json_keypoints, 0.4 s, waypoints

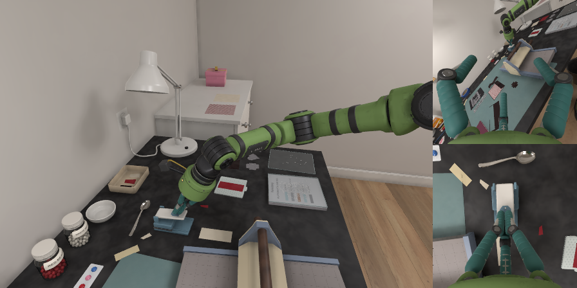R 492 -568 68, 36 -36 -86, -31 -92 25, 2. L 393 51 255, 11 -99 -7, -98 -9 -17, 102. Camera 681 -78 555, -48 -74 -48, -84 55 0
{"right": {"points": [449.0, -524.7, 171.6, 495.2, -557.5, 65.2, 488.4, -577.6, 70.7]}, "left": {"points": [380.0, 169.6, 263.6, 332.9, 44.8, 245.3, 452.7, 56.3, 265.5]}}

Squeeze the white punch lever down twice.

{"right": {"points": [447.9, -524.4, 149.8, 493.7, -558.1, 43.6, 487.5, -576.6, 48.7]}, "left": {"points": [380.6, 168.9, 263.2, 333.5, 44.2, 244.8, 453.2, 55.6, 264.9]}}
